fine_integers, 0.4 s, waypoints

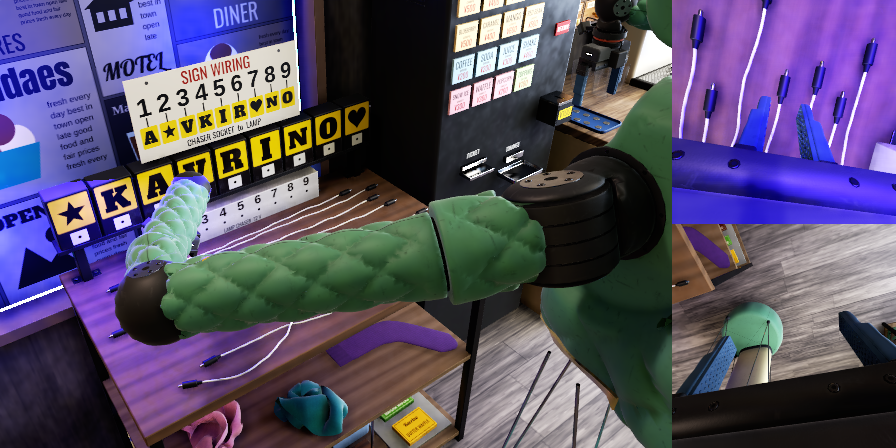R 507 -401 366, 0 0 -100, 0 -100 0, 110. L 796 589 68, -4 42 -91, 100 8 -1, 29. Base. Camera -305 800 928, 71 -42 -57, -53 -85 -2
50739,-40120,36590,31403,-10,-31,11000,79646,58874,6761,-18974,-20457,-4122,2907,0,0,0

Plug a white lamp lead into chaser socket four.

50743,-40082,36631,31404,-10,-43,11000,79339,61184,2452,-18956,-20493,-4195,2907,9,-13,-1
